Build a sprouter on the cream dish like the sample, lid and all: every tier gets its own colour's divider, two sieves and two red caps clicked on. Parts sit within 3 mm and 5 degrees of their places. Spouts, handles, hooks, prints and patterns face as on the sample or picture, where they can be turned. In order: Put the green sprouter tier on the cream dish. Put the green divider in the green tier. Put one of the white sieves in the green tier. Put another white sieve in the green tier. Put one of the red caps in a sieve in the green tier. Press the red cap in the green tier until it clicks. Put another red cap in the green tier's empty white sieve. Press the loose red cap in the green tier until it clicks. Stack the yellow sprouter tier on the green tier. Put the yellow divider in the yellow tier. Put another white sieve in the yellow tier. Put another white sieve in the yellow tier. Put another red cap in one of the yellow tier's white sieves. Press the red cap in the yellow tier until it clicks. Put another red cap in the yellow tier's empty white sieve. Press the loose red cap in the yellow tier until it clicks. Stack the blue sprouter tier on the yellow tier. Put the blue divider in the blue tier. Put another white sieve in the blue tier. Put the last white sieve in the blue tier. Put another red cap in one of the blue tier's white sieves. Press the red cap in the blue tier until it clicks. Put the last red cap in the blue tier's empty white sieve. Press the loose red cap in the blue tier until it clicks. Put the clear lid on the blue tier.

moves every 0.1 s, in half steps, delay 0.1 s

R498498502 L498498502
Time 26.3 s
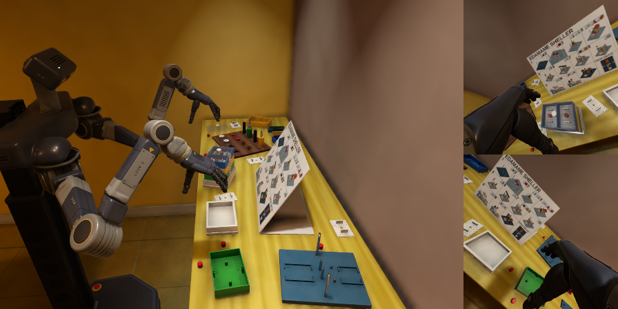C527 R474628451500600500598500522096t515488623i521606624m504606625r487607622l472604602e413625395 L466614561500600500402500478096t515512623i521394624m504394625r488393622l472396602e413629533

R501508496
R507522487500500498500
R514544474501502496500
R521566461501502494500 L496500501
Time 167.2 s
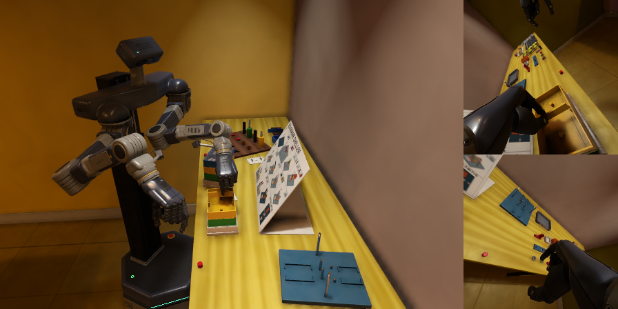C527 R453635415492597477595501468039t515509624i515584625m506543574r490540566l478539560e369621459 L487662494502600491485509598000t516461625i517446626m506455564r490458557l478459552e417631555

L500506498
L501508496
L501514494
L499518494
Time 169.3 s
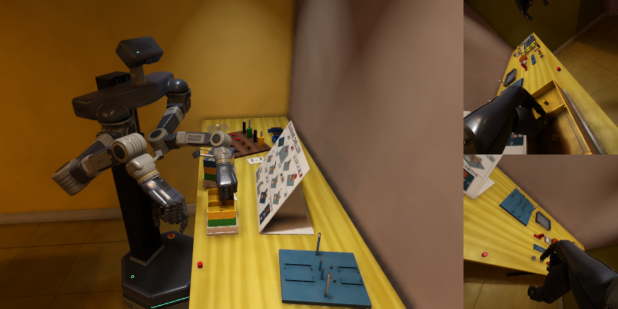C527 R453635415492597477595501468039t515509624i515584625m506543574r490540566l478539560e369621459 L487671492503599490486510598000t516464625i517445626m506455564r490458557l478459552e417636556

Lt500506499i499493500m500500502r500501504l500500502
Lt500503500i499495500m500503505l500500503
Lt499501500m500502505l500501504
L499496504m500500503r500500502
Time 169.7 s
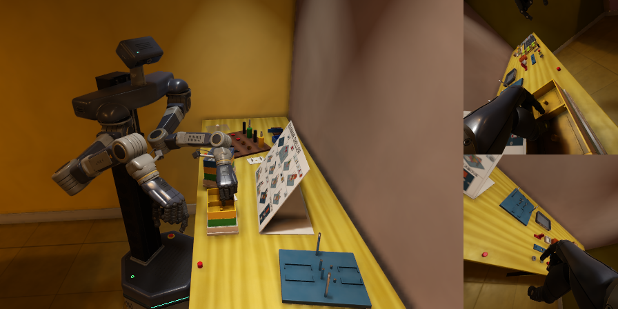C527 R453635415492597477595501468039t515509624i515584625m506543574r490540566l478539560e369621459 L487671492503599490486511598005t516468625i516439626m506458568r490459561l478459555e417636556

L499484504m500500502r500500502l501502504e501486496
L499470504m500501503e501478494
L503456507m500501503r499500502l501501503
L510446512r499500502
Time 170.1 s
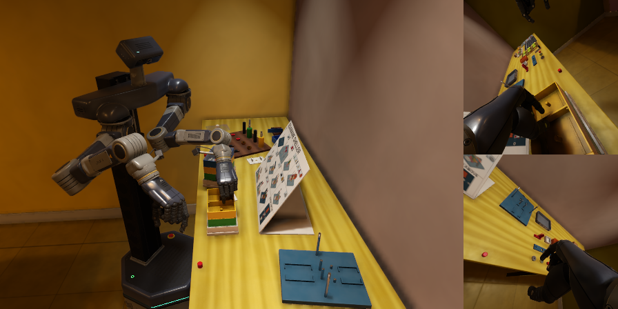C527 R453635415492597477595501468039t515509624i515584625m506543574r490540566l478539560e369621459 L487666492503599490486511598004t515468625i516438626m506458572r490459563l479461558e417633555

L523440525m500499502
L535442536r500500502
L532456533e526470491
L521472525m500499501r500501501
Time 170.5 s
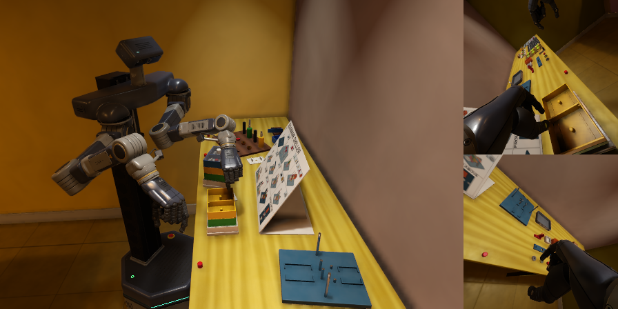C527 R453635415492597477595501468039t515509624i515584625m506543574r490540566l478539560e369621459 L493654498504599490486511598005t515468625i516438626m506457573r490459565l479461559e422627553

L509486514r500501501
hold
hold
hold
hold
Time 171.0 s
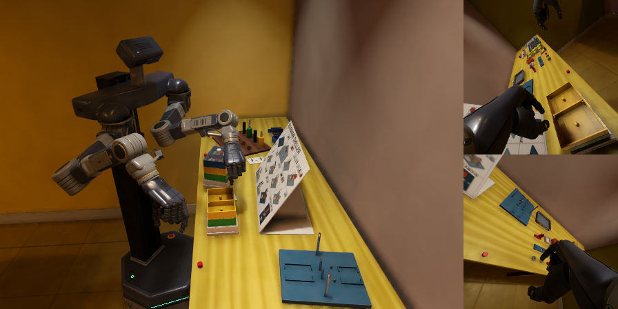C527 R453635415492597477595501468039t515509624i515584625m506543574r490540566l478539560e369621459 L495653500503599490486511598005t515468625i516438626m506456574r490460566l479461559e423626553

hold
B499497501
B496491505
B492481511
B488471517
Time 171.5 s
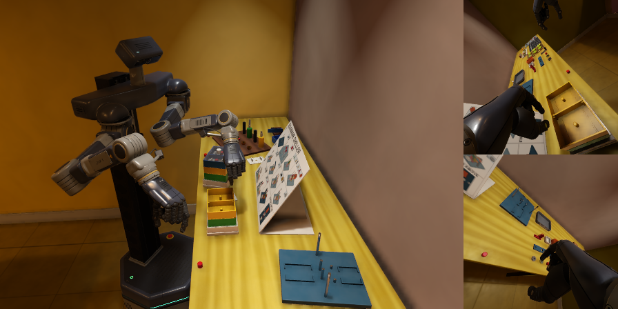C527 R453635414492597477595501470039t515509624i515584625m506543574r490540566l478539560e368621456 L494653499503599490484511598005t515468625i516438626m506456574r490460566l479461559e420626551

B485462522
B483455526
B481449529
L502500502 B479446530
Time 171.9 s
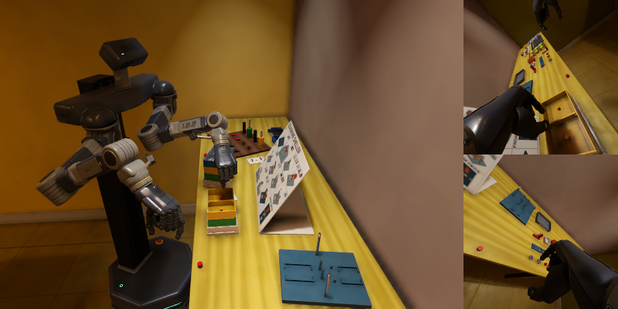C527 R451635406494597477597501476039t515509624i515584625m506543574r490540566l478539560e365621446 L486652494504599490478511597005t515468625i516438626m506456574r490460566l479461559e411626543

B479445531
B479446531
B480448530
B482452528
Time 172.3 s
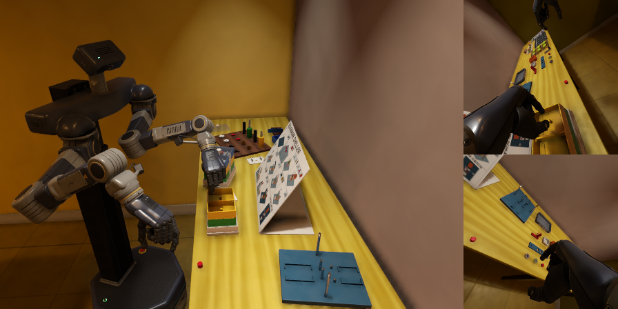C527 R449635394496597476599501487039t515509624i515584625m506543574r490540566l478539560e359621422 L474653485505599491468511594005t515468625i516438626m506456574r490460566l479461559e394626524

B484459524
B487467519
B490475514
B494485509
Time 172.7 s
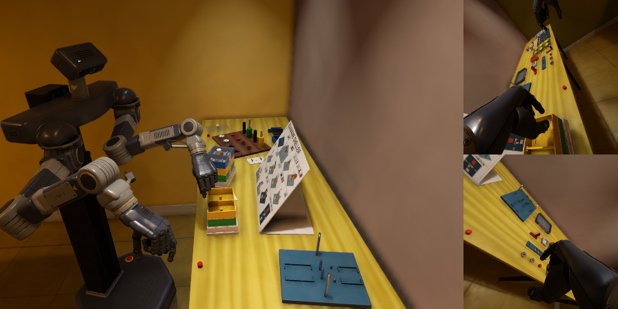C527 R449635387498597476600501493039t515509624i515584625m506543574r490540566l478539560e358621409 L469653479506599491462510592005t515468625i516438626m506456574r490460566l479461559e386626513

hold
hold
hold
hold
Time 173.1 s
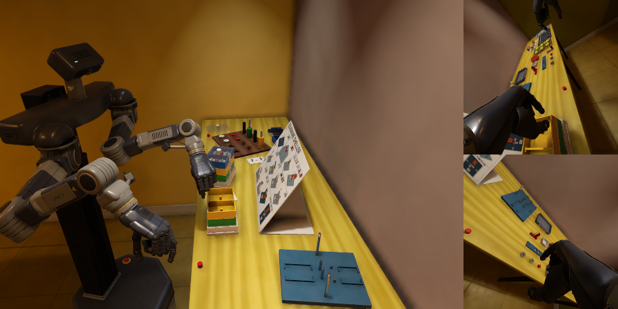C527 R450635388498597476600501494039t515509624i515584625m506543574r490540566l478539560e358621408 L469653480506599491461511592005t515468625i516438626m506456574r490460566l479461559e386626512

hold
hold
hold
hold
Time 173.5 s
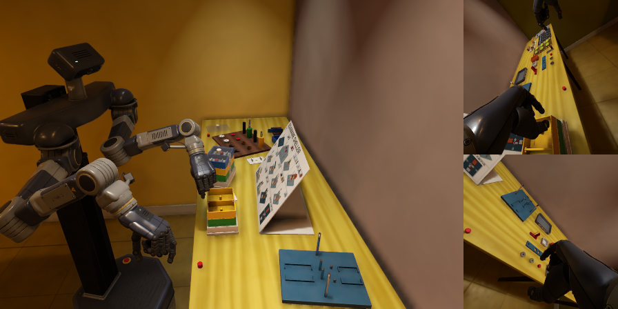C527 R449635386498597476600501493039t515509624i515584625m506543574r490540566l478539560e357621408 L468653478506599491462510592005t515468625i516438626m506456574r490460566l479461559e385626512

R499498504
hold
R498498502 L498498502
hold
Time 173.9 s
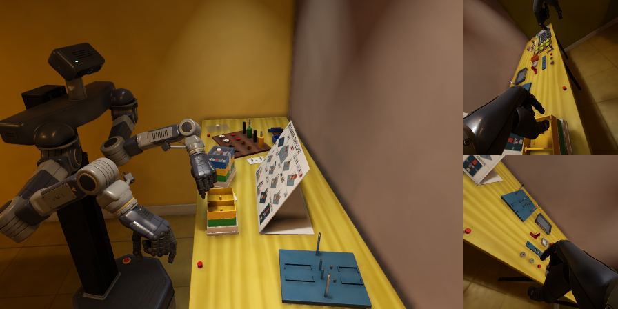C527 R449635387498597476600501493039t515509624i515584625m506543574r490540566l478539560e357621408 L468653479506599491461511592005t515468625i516438626m506456574r490460566l479461559e385626512

hold
hold
L499494524500496500500t500503500i499498500
L502490547500490500500t500511500i499489500
L503486572502482500500t500519500i499481500
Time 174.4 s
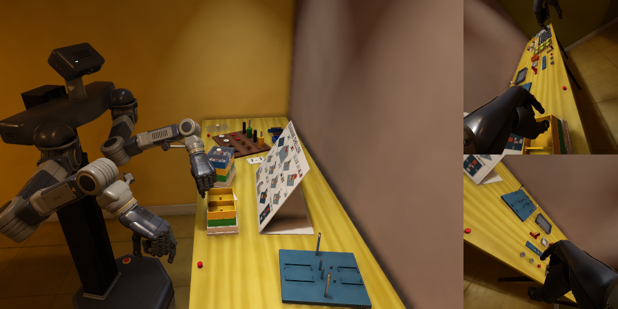C527 R450635386498597476600501493039t515509624i515584625m506543574r490540566l478539560e357621408 L469652480506599491460510591006t515468625i516438626m506456574r490460566l479461559e385626512

L505484591502478500500t500524500i500476500e500498500
L507484602502476502500t500518499e504490499
L510482606502474502500
L509484608503474503500
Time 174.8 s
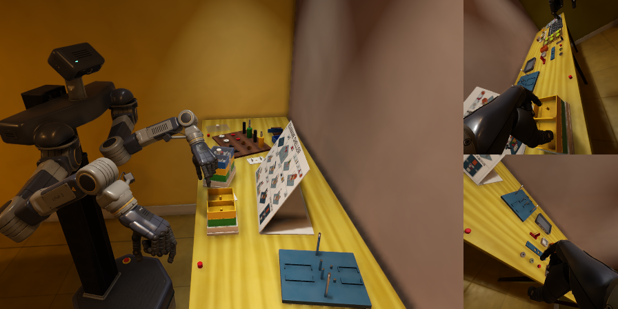C527 R449635387498597476600501493039t515509624i515584625m506543574r490540566l478539560e357621408 L470649499507600493447510584041t515491625i515414626m506456574r490460566l479461559e385625512

L509484608503474503500
L509486610502474502500e530492504
L507488610502474502500e537488508
L507490608502474502500e543490511
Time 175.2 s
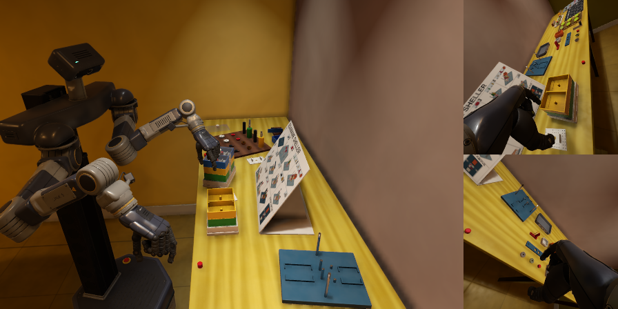C527 R450635387498597476600501493039t515509624i515584625m506543574r490540566l478539560e357621408 L472646525506600495429508570046t515495624i515412626m506456574r490460566l479461559e393624514

L509492608502474502500e548492515
L509496608502474502500e552492517
L509498610502474502500e557490522
L507500610502474502500e560496527
